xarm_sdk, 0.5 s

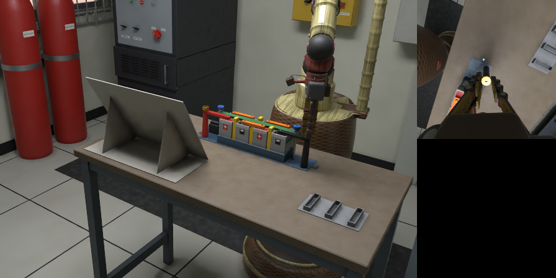R 476 98 139, 1 -1 -100, 94 35 0, 22. Base. Camera 1799 413 713, -80 -42 -42, -47 88 2
arm.set_servo_cartesian([476.4, 97.8, 139.3, 179.9, 0.6, 110.7])
arm.set_gripper_position(141)
base.move(0.0, 0.0, 0.0)

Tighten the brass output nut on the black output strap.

arm.set_servo_cartesian([474.9, 96.8, 139.0, 179.5, 0.2, 53.7])
arm.set_gripper_position(1)
base.move(-0.1, 0.1, 0.0)
